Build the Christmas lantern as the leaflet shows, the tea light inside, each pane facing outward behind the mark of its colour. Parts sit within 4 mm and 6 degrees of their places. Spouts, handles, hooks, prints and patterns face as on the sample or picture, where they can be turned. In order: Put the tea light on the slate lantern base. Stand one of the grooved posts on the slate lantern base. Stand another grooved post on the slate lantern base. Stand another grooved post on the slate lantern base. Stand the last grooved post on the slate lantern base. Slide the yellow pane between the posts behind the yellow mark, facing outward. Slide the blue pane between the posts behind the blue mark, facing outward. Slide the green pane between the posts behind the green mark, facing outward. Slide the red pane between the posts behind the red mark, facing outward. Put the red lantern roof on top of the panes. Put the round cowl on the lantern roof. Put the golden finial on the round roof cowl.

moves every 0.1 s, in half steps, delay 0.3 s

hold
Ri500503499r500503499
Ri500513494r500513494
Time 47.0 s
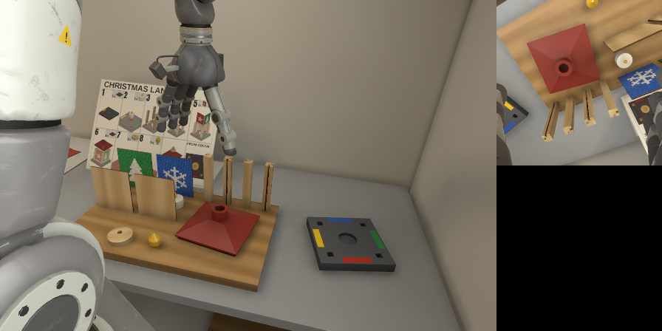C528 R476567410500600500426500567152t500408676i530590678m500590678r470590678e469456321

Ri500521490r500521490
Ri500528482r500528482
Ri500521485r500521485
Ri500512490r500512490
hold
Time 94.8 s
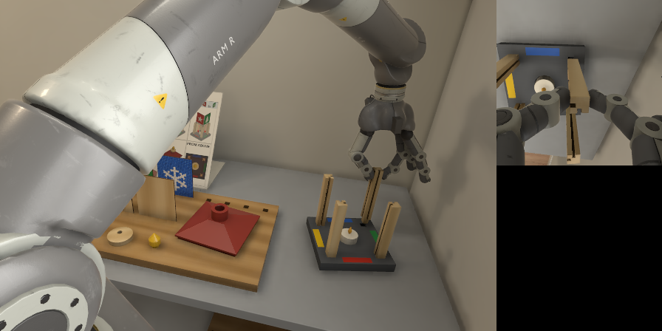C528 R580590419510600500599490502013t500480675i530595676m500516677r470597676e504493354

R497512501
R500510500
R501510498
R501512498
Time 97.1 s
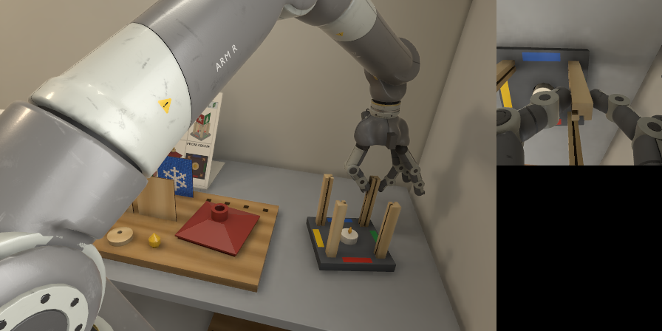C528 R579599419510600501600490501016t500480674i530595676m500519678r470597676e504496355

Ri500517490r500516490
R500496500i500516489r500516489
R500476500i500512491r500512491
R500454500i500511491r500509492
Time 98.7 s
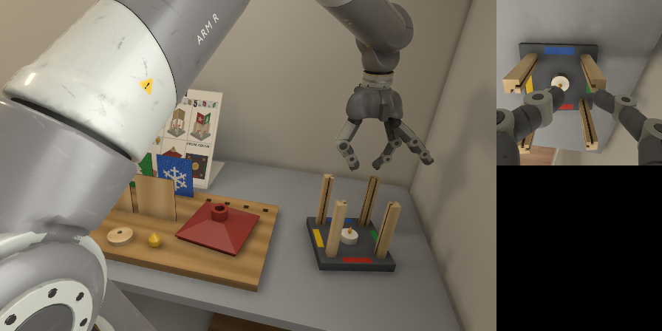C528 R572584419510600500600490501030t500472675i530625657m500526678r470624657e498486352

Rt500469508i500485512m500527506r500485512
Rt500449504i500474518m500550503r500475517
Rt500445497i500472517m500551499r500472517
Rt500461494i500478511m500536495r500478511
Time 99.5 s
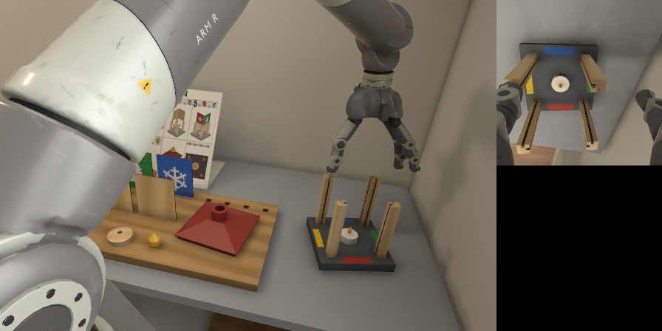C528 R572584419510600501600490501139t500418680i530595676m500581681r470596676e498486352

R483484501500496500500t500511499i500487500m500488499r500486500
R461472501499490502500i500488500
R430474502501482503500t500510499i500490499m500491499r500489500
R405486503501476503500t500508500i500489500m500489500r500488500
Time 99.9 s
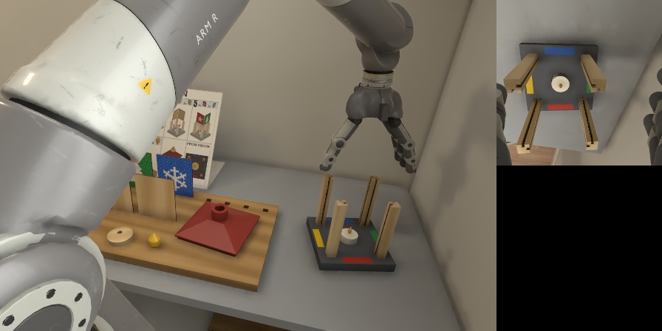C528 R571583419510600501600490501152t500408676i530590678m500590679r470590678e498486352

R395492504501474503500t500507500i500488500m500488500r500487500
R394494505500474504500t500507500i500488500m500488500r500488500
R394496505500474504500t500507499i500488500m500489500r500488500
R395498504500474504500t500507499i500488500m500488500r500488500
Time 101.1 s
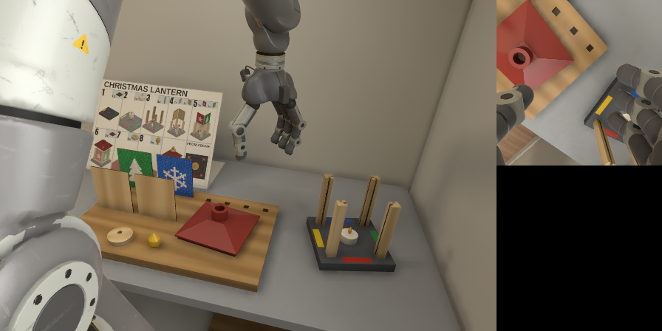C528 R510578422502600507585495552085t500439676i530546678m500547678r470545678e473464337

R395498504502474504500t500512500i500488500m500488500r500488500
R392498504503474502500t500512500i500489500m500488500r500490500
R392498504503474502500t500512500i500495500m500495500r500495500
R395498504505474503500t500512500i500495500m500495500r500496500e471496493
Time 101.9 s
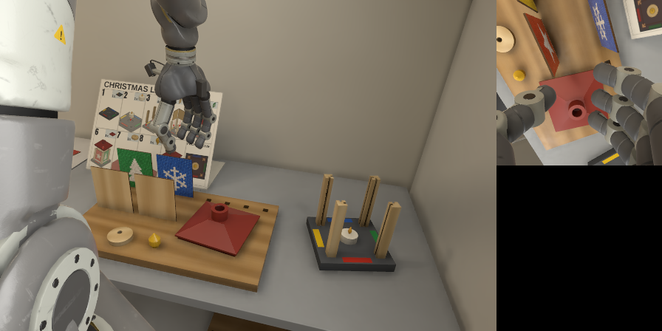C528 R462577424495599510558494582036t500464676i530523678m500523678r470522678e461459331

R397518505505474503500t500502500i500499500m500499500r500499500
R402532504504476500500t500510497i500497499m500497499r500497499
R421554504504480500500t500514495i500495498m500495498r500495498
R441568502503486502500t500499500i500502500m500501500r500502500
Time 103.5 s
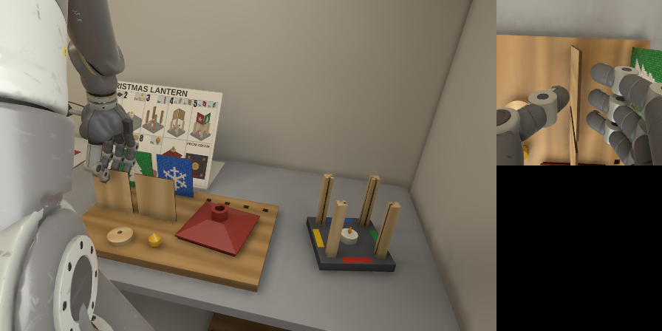C528 R420600426489598514524489596020t500477676i530520678m500520678r470520678e449468344

R500502500t500505500i500496500m500495500r500495500
Rt500505500i500496500m500495500r500495500
R501502498t500505500i500496500m500495500r500494500
R500502500t500505500i500496500m500495500r500494500
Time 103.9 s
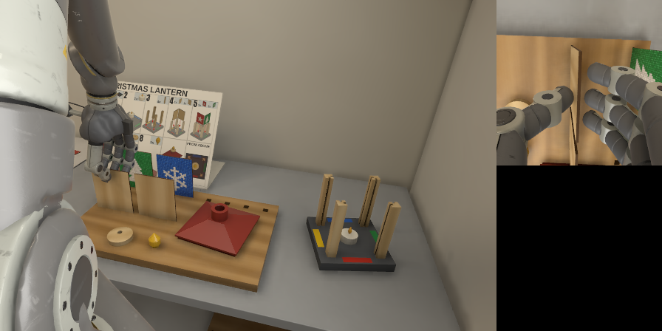C528 R420601426489598514524489596011t500482676i530517678m500516678r470516678e449468344

R500500500t500501500i500496501m500495500
R500486500i500496500m500500499r500500499
R500470500t500502499i500499500m500498499r500497499
R500456500t500512495i500497498m500494497r500494497
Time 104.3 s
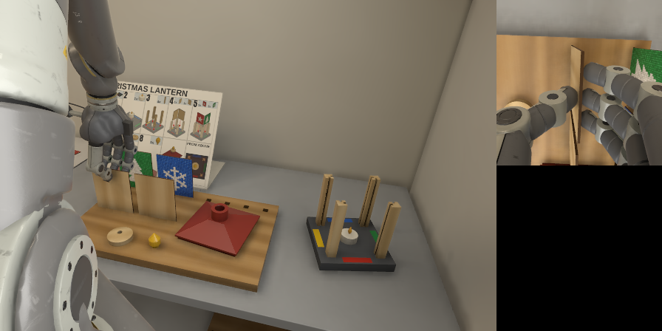C528 R420601426489598514524489596000t500487676i530512678m500511678r470510679e449468345

R501446498t500521490i500493496m500489496r500488495
R500426500t500527486i500488494m500486494r500486494
R500406500i500487494
R500396500
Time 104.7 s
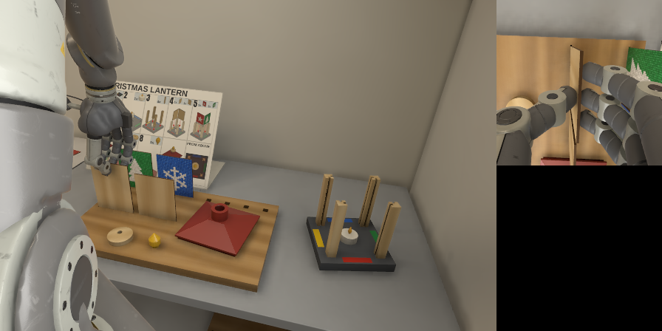C528 R420595426489598514524489596000t500486677i530510678m500510678r470509678e450466342

R500394500t500524487
R500392500
R503392499
R508394498498496499500
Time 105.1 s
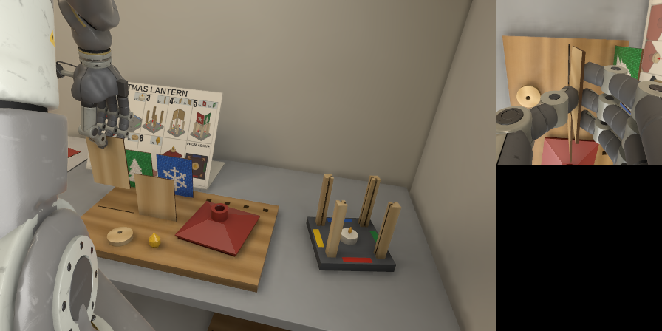C528 R420576426489598514524489596000t500489676i530510678m500509678r470508678e451461333

R518396498498492499500
R535402497498486499500
R553414491497478498500
R571438489498470496500
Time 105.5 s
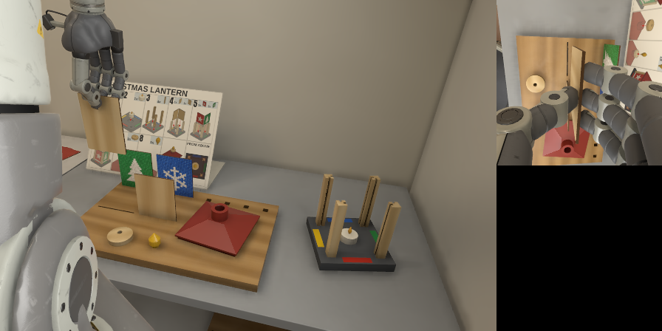C528 R420552425489598514523489597000t500489676i530510678m500509678r470508678e452456324

R584464488498466496500
R590488487498464496500
R588502485498464496500
R587512487498464496500
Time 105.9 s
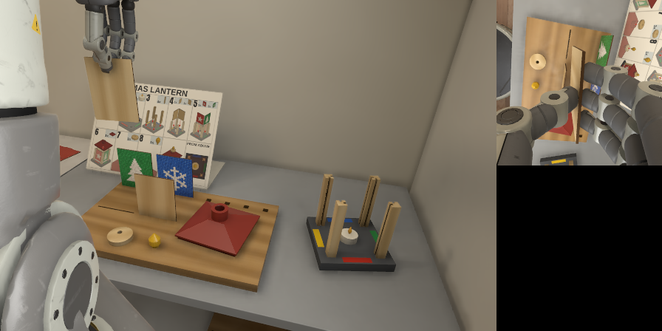C528 R431534424489599512507489599000t500489676i530510678m500509678r470508678e456454319

R587514487498464496500
R588516485498464496500
R586516484497464498500
R585516486497464498500
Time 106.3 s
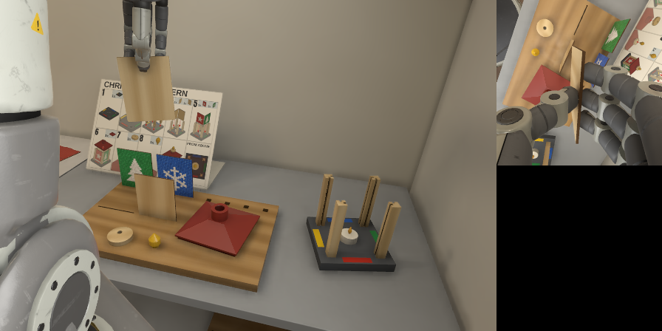C528 R451533421489599507480490597000t500489676i530510678m500509678r470508678e461454317

R587516487498464499500
R587516487498464499500
R588516485498464499500
R586516484498464499500
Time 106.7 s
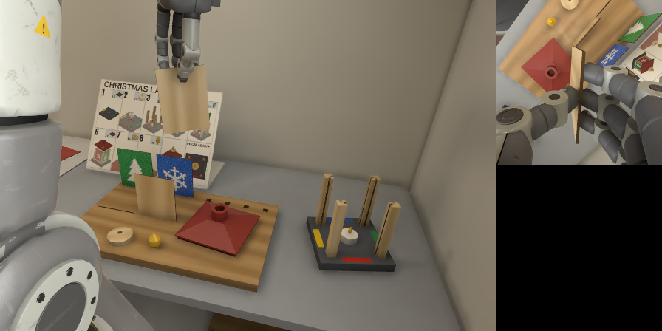C528 R470537417489599502454493588000t500489676i530510678m500509678r470508678e465454318

R586516484498464499500
R588514485498464499500
R587516487497464501500e526514522
R587516487499464502500
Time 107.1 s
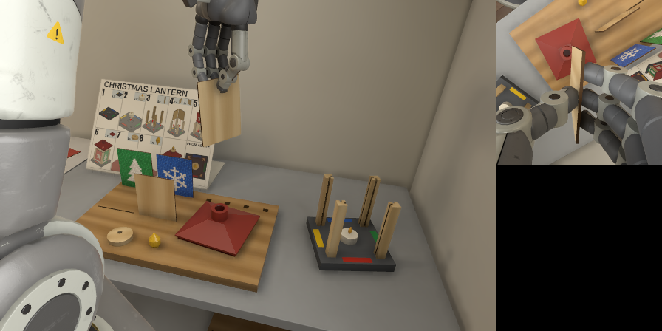C528 R487540414489599499434493574000t500489676i530510678m500509678r470508678e471456321

R585516486499464502500
R586516484499464502500
R585516486499464502500
R587518487499464502500
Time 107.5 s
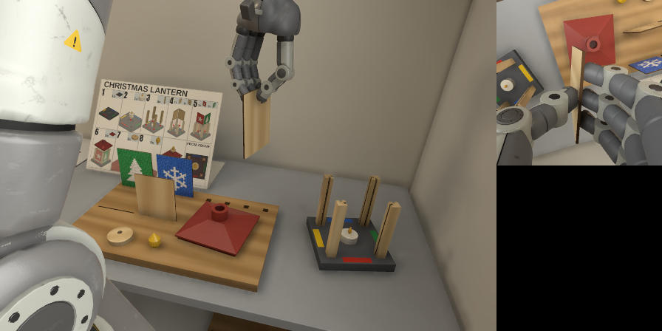C528 R506543411489599494416493553000t500489676i530510678m500509678r470508678e478459325

R585518486498464503500
R585522486498464503500
R577526488499468502500
R551530490499478502500
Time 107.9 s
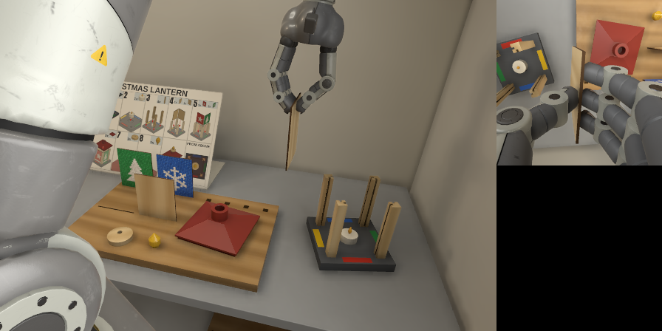C528 R528547408489599490403492525000t500489676i530510678m500509678r470508678e487464330

R527528496500488500500
R508516498
R500504500
hold
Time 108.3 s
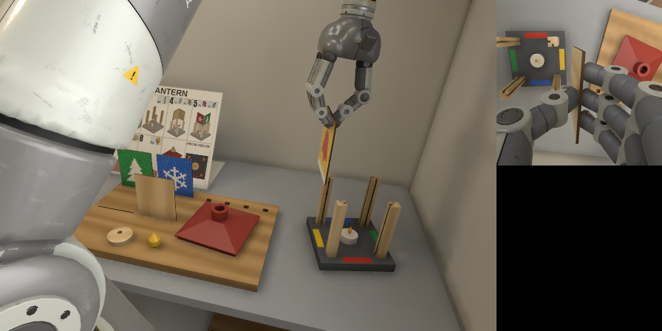C528 R544553405489598486401489502000t500489676i530510678m500509678r470508678e496470334

hold
R513504499502498501500
R525508495504496500500
R530510493506496502500
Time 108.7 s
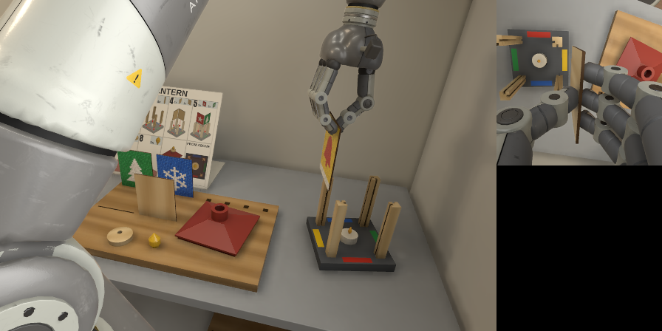C528 R545555405490599486401489500000t500489676i530510678m500509678r470508678e497470334

R525510495506496502500
R517512496
R510514499503498499500
R506510499
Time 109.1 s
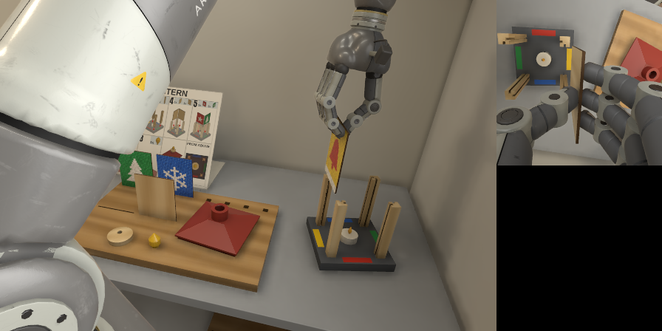C528 R549557404489599489401489498000t500489676i530510678m500509678r470508678e499471333

hold
hold
hold
hold
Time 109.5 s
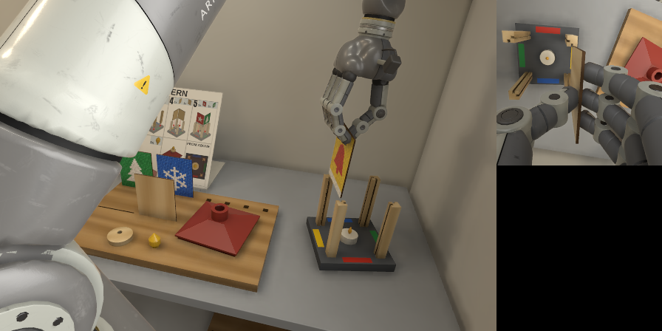C528 R552559404489599491401489496000t500489676i530510678m500509678r470508678e501472333

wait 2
R498502499
R499504497
R499504497
R501504498
R500506500
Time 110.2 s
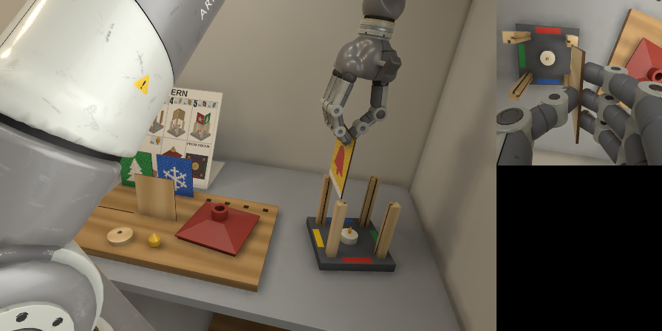C528 R552560403489599491401489496000t500489676i530510678m500509678r470508678e501472333

R500506500
R500506500
R499506497
R499506497
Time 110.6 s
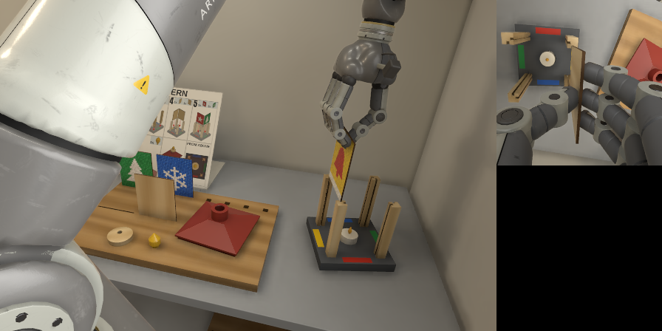C528 R552561403489599491401489496000t500489676i530510678m500509678r470508678e501472333

R500506500
hold
hold
hold
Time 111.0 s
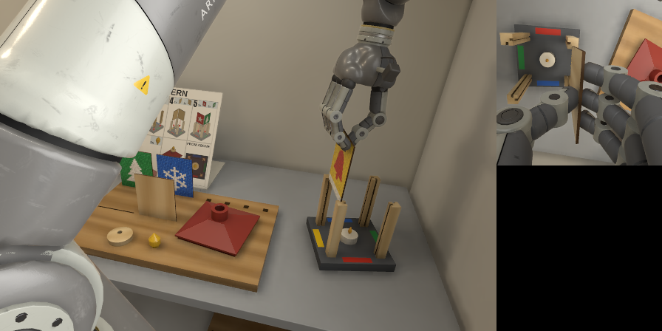C528 R552562403489599491401489496000t500489676i530510678m500509678r470508678e501472333

R500510504496500500500
R499520509493500500500
R500532512493500500500
R502536508494500498500
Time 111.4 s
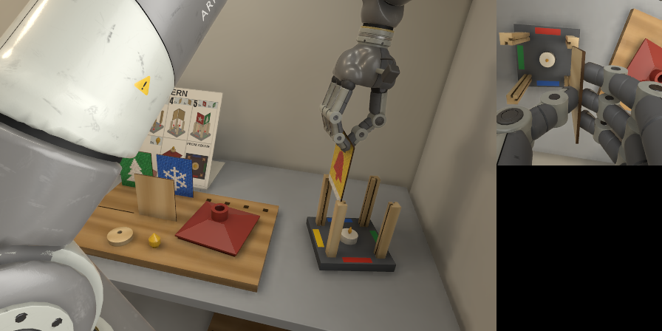C528 R552563403489599490401489496000t500489676i530510678m500509678r470508678e501472333

R500548504
R501556503
R500560500
R500560500
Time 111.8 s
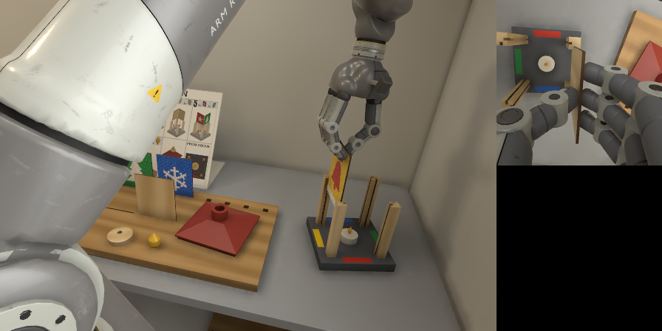C528 R552570405490598485401489497000t500489676i530510678m500509678r470508678e503476338

R498560499
R500558500
R500550500
R500540500e504514512
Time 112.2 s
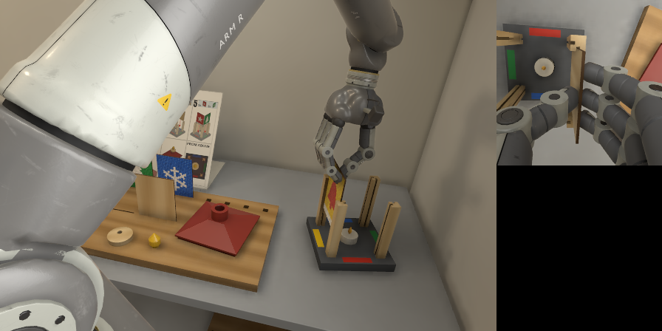C528 R552584405490598485401489497000t500489676i530510678m500509678r470508678e505480340

R500530500e501510510
R500520500
R501508498
hold
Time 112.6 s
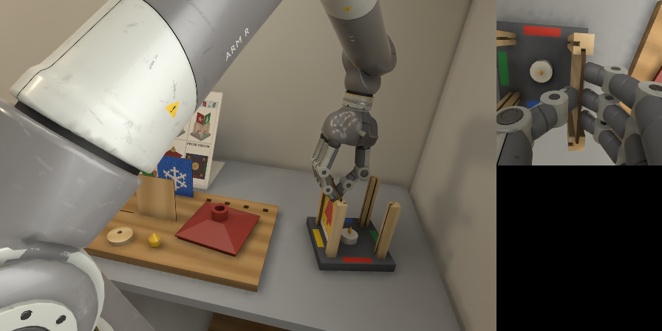C528 R552595405490598485401489497000t500489676i530510678m500509678r470508678e507484343

hold
Rt500519491i500490496m500489496r500491496
R500500500t500506497i500497499m500496499r500497499
Rt500499500i500501500m500501500r500501500
Rt500498500i500502500m500502500r500502500
Rt500497500i500503500m500503500r500503500
Rt500496500i500504500m500504500r500504500
Rt500493500i500507500m500507500r500508500
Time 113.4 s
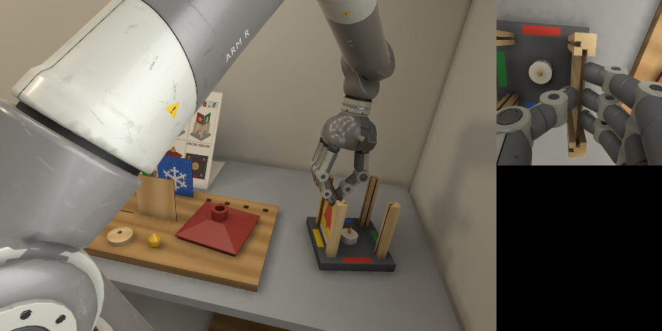C528 R552596405490598485401489497000t500487676i530511678m500510678r470509678e507484343

Ri500505500
R500498500t500499500i500500501m500501500r500502500
R500478500t500496500i500503501m500504500r500504500
R498450499500498500500i500503500
R487424501500496500500
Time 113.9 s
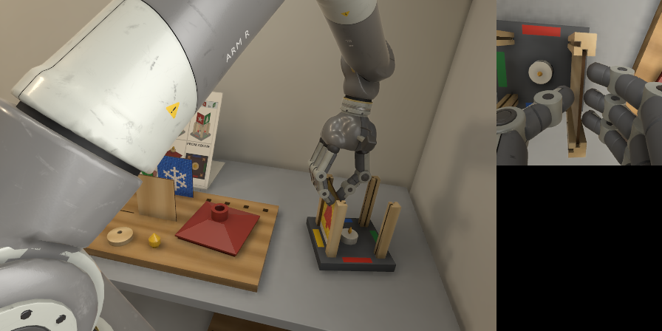C528 R552596405490598485401489497010t500482676i530516678m500515678r470515678e508484343

R475410505500492500500r500502500
R454414508502484501500
R431430510502476501500
R412456515501470498500
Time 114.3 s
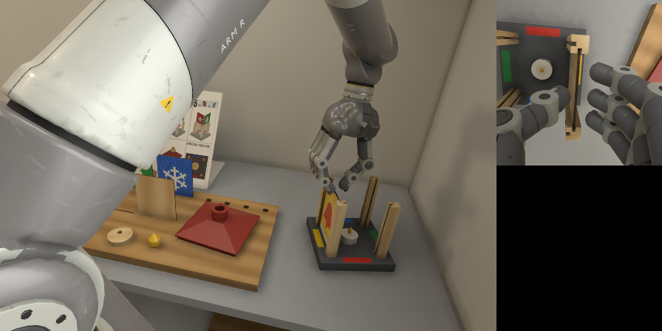C528 R551586405490598485401489495018t500478676i530520678m500520678r470520678e505480341

R400482519501468498500
R399498520502466501500
R400504521502464501500
R400506526500464500500
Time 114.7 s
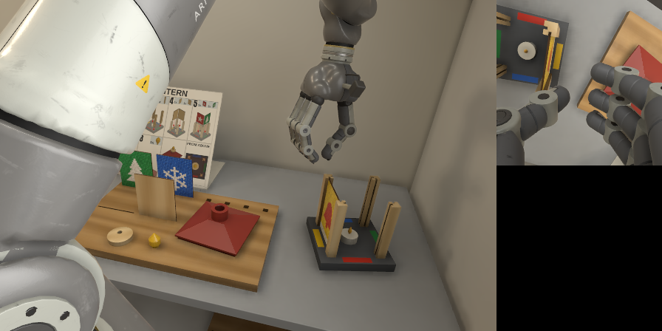C528 R540572407492599486402490481020t500477676i530520678m500520678r470520678e496471336

R399506530500466500500
R403506535502466501500
R406506535502464501500
R408508538500464500500
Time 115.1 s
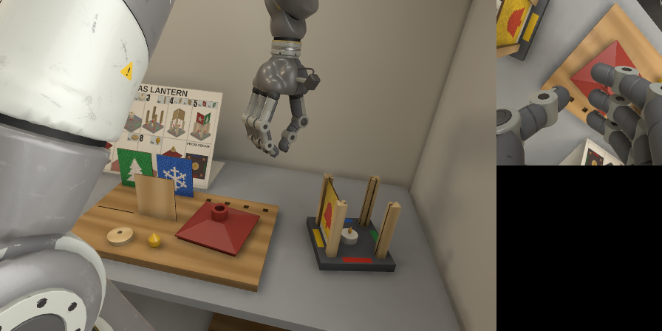C528 R514572412497599485412491453020t500477676i530521678m500520678r470520678e488467335

R409508546500466500500e467514533
R408508550500466500500e466518538
R411506552499464497500
R414506556498464499500
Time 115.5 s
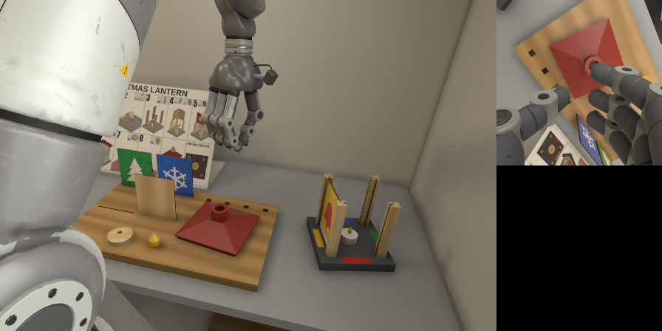C528 R496573419501599486426491433020t500477676i530521678m500520678r470520678e482468340

R414510559500466500500
R420522558500466500500e496552554
R425534554498468499500e525572561
R442554546498476499500e531578558
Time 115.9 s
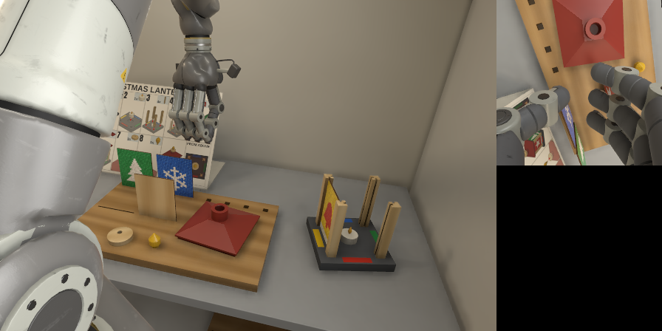C528 R476574431506599485447491416020t500477676i530521678m500520678r470520678e474474349

R458572535500482500500e513566549
R474574519
R490562505502496501500
R498550499
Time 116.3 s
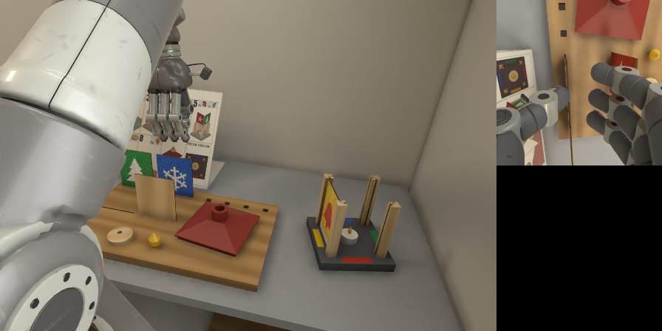C528 R458582444511598486471489405020t500477676i530521678m500520678r470520678e476488362

R503542499
R501530498
R501514498
hold
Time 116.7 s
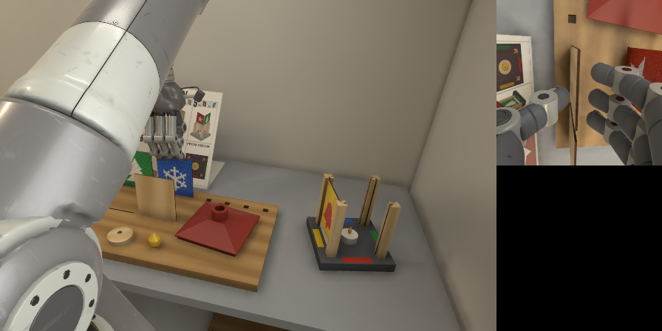C528 R454596447511598486476489404020t500477676i530521678m500520678r470520678e476496368

hold
Rt500502500i500499500m500498500r500498500
Rt500506500i500495500m500494500r500494500
R500500500
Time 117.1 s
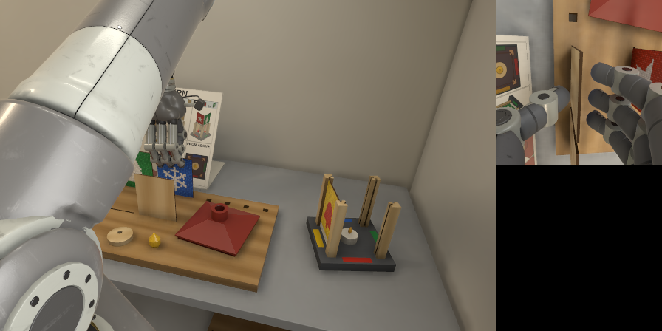C528 R454600447511598486476489404020t500477676i530521678m500520678r470520678e477498369

R500502500t500506500i500495500m500494500r500494500
Rt500506500i500495500m500494500r500494500
R501502498t500506500i500495500m500494500r500494500
R501502498t500506500i500495500m500494500r500494500
R500502500t500506500i500495500m500495500r500495500
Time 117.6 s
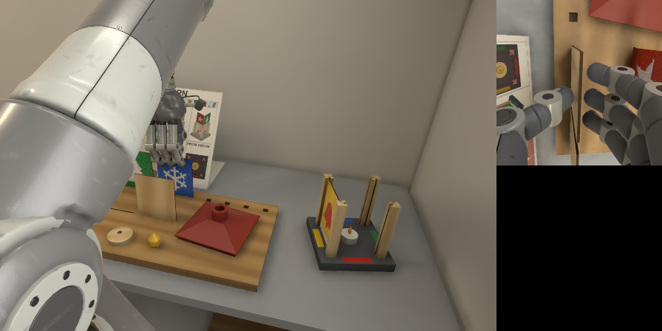C528 R454601447511598486476489404009t500482676i530516678m500515678r470515678e477498369

R500500500t500501499i500495500m500499499r500499499
R500486500t500506497i500498499m500496498r500496498
R501470498t500515493i500494497m500491496r500491496
R507460497500504500500t500524487i500490494m500487494r500487494
